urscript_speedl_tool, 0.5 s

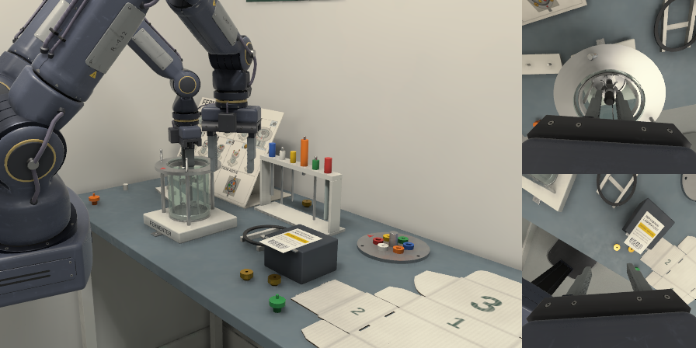R -57 287 1072, 0 100 0, 98 0 -19, 65. L -186 378 1363, 1 100 0, 37 0 -93, 25. Base. Camera 1290, 0 27 96, 100 0 0

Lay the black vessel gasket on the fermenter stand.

speedl(in_tool([0.000, 0.000, 0.000, 0.00, 0.00, 0.00]), a=5) # right
rq_move(105) # right
speedl(in_tool([0.017, 0.019, -0.111, 0.00, 0.00, 0.00]), a=5) # left
rq_move(170) # left
set_base([0.000, 0.000, 0.000])
